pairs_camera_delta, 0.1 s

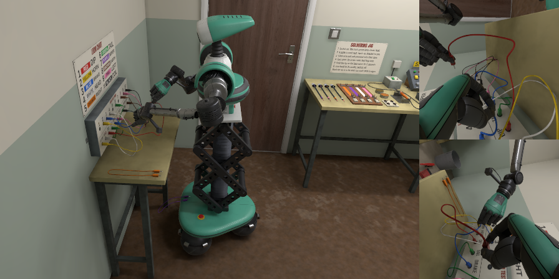R -306 -199 1690, -71 66 24, -1 33 -94, 0, tips 16 35 124, 17 56 125, 6 45 62, -10 43 56, -22 42 51. L -385 -74 1600, -77 43 47, -30 40 -86, 0, tips 17 -43 120, 17 -54 122, 6 -43 73, -10 -40 63, -21 -39 57. Base. Camera 1768, 4 -85 -52

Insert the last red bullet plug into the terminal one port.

R: position x=+0 y=+0 z=+0 grip=-1 thumb thumb_x=+4 thumb_y=+25 thumb_z=-10 index index_x=+4 index_y=-25 index_z=-12 middle middle_x=+0 middle_y=-1 middle_z=+1 ring ring_x=+0 ring_y=+0 ring_z=+0 little little_x=+0 little_y=+0 little_z=+0 | L: position x=+23 y=-12 z=-26 rotation rx=-1.6 ry=+5.5 rz=-0.4 thumb thumb_x=+0 thumb_y=-2 thumb_z=+0 index index_x=+0 index_y=+3 index_z=+0 middle middle_x=+0 middle_y=+0 middle_z=-2 ring ring_x=+0 ring_y=+0 ring_z=-3 little little_x=+1 little_y=-1 little_z=-2
